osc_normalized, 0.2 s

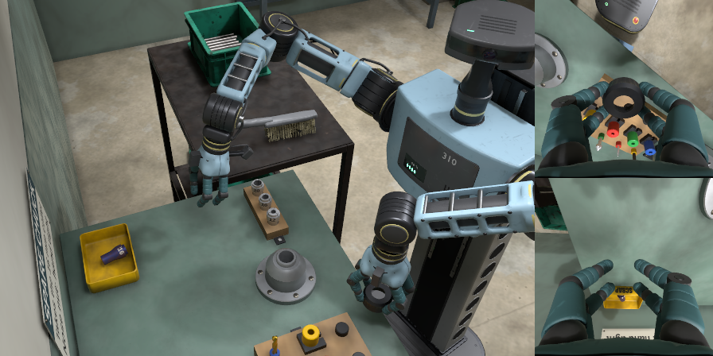R 523 -289 128, 25 -4 -97, 18 98 1, 27, tips 18 -21 131, 19 21 131, -19 21 131, -19 -21 131. L 391 136 136, 0 0 -100, -40 92 0, 37, tips 19 26 130, 19 -27 131, -19 -26 131, -19 26 131. Base. Camera 898 502 1025, -41 -59 -70, -82 57 0

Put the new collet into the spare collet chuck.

[-0.275, 0.063, 0.001, 0.026, 0.107, -0.010, 0.51, 0.000, 0.000, 0.000, 0.000, 0.000, 0.000, 0.000, 0.000, 0.000, 0.000, 0.000, 0.000, 0.000, 0.000, 0.000, 0.000, 0.000, 0.000, 0.61, 0.000, 0.000, 0.000, 0.000, 0.000, 0.000, 0.000, 0.000, 0.006, 0.000, 0.000, 0.000, 0.000, 0.000, 0.000]
